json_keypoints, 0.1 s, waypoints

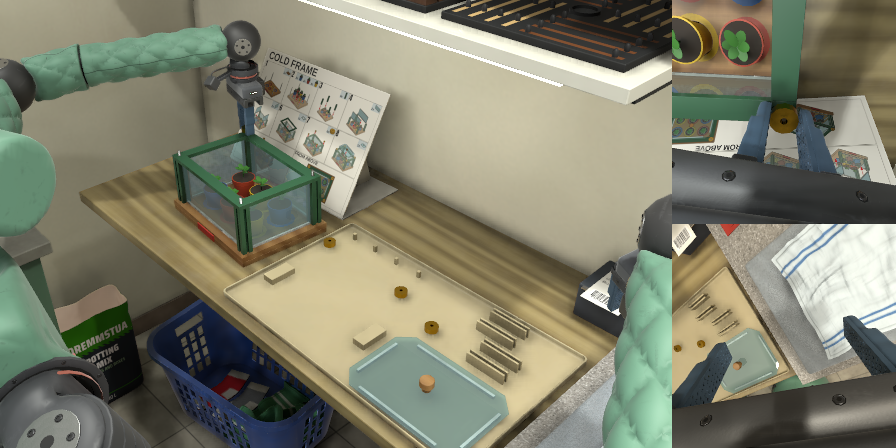R 679 -558 308, 31 14 -94, -27 -94 -23, 110. L 802 516 159, 0 0 -100, 20 98 0, 26. Base. Camera -43 -835 920, 53 64 -55, 77 -64 0
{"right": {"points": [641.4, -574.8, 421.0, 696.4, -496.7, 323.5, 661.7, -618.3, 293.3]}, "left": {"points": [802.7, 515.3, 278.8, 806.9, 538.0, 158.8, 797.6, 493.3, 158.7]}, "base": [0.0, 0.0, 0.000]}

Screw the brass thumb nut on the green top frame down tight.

{"left": {"points": [803.4, 514.4, 279.4, 808.3, 542.1, 159.4, 797.4, 487.5, 159.3]}}
